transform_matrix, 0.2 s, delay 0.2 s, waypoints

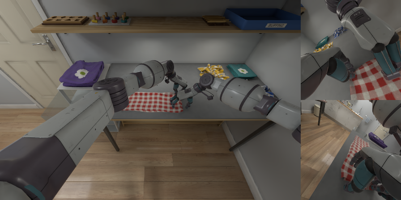R 686 -214 829, 0 5 -100, 7 100 5, 72, tips 21 12 153, 30 104 154, 6 104 155. L 809 -218 832, -1 0 -100, -2 100 0, 0, tips 23 -49 154, 31 -66 156, 5 -62 153. Base. Head 0 49. Camera 161 0 1494, 66 0 -75, 0 -100 0
right matrix: -0.997 0.072 -0.005 0.686 0.072 0.996 0.054 -0.214 0.008 0.054 -0.999 0.829; gripper: 0.072; thumb: 0.021 0.012 0.153; index: 0.030 0.104 0.154; middle: 0.006 0.104 0.155
left matrix: -1.000 -0.016 -0.014 0.809 -0.016 1.000 -0.001 -0.218 0.014 0.000 -1.000 0.832; gripper: 0.000; thumb: 0.023 -0.049 0.154; index: 0.031 -0.066 0.156; middle: 0.005 -0.062 0.153
base: 0.000 0.000 0.000
head: -0.001 0.851

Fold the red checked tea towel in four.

right matrix: -0.997 0.080 0.000 0.686 0.080 0.996 0.045 -0.214 0.004 0.045 -0.999 0.835; gripper: 0.073; thumb: 0.021 0.011 0.153; index: 0.030 0.105 0.154; middle: 0.006 0.104 0.154
left matrix: -1.000 -0.016 -0.015 0.809 -0.016 1.000 0.008 -0.218 0.015 0.008 -1.000 0.832; thumb: 0.026 -0.089 0.134; index: 0.028 -0.038 0.142; middle: 0.007 -0.051 0.147
base: 0.000 0.000 -0.001
head: -0.003 0.851
